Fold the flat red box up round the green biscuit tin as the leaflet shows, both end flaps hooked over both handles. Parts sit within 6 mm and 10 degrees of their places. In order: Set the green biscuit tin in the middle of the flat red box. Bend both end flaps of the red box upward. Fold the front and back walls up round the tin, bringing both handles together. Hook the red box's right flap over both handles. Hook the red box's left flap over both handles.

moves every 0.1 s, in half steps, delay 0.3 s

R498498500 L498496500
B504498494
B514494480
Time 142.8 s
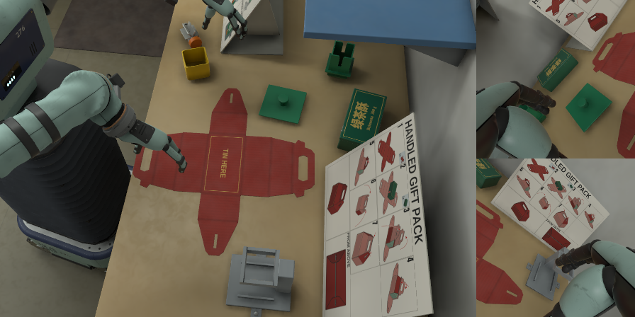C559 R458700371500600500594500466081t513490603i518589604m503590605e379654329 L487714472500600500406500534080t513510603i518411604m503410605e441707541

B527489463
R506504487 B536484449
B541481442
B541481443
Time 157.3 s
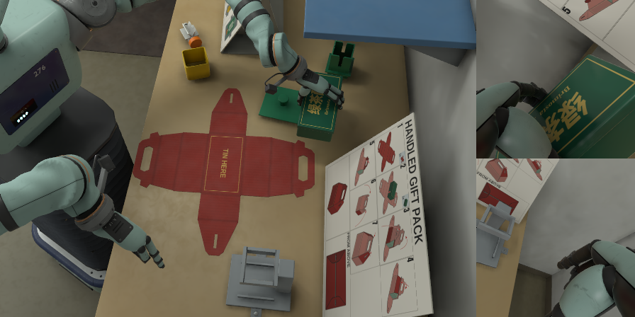C559 R453700323500600500582500443060t513490603i513588604m505537563e366654303 L542746435518598496404518522080t513506604i518403598m504406601e475689506

L396494451500492502500e517516469
L396494451500494502500e519526461
L398494451500494500500e522532447
L396496451500492500500
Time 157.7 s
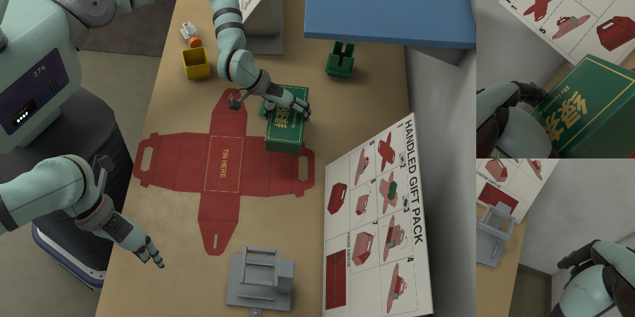C559 R453700323500600500582500443060t513490603i513588604m505537563e366654303 L520746425518598497403518517080t513506604i518403598m504406601e477692502

L396496451500492502500
L407506455502494502500
L423524462502494500500
L447538476
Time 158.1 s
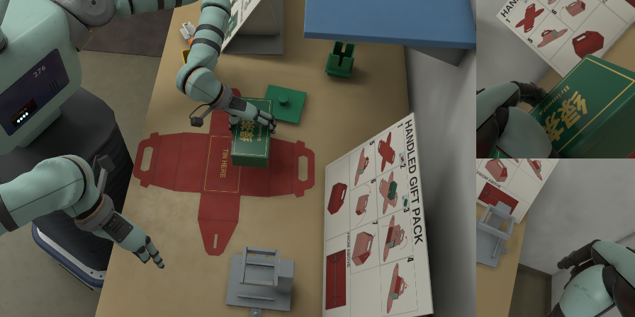C559 R453700323500600500582500443060t513490603i513588604m505537563e366654303 L498746415518598497402518511080t513506604i518403598m504406601e482699490

L474544489t499484502m500510502
L492534498
hold
hold
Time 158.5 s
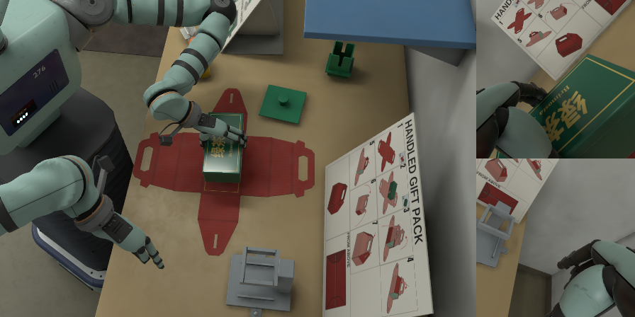C559 R453700323500600500582500443060t513490603i513588604m505537563e366654303 L484753408518598499402518507080t513506604i518403598m504406601e483709479

L496494500
hold
L498500500498500500500
L502508502492502498500
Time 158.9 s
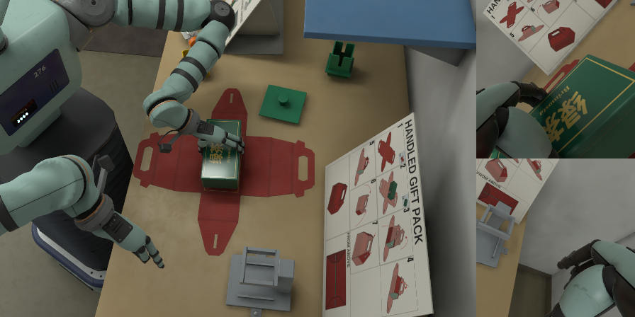C559 R453700323500600500582500443060t513490603i513588604m505537563e366654303 L484757408517598499402517508080t513507603i518403599m503406602e482710479

L502512502490504496500
L500510502
L498508502498502500500
L498508500
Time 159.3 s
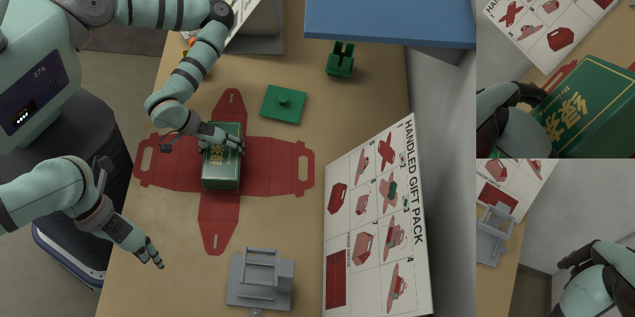C559 R453700323500600500582500443060t513490603i513588604m505537563e366654303 L485759408518598494402519508080t513507603i518403599m503406602e481711482

L498504500
hold
hold
L498500500t500491502i499507503m500505501
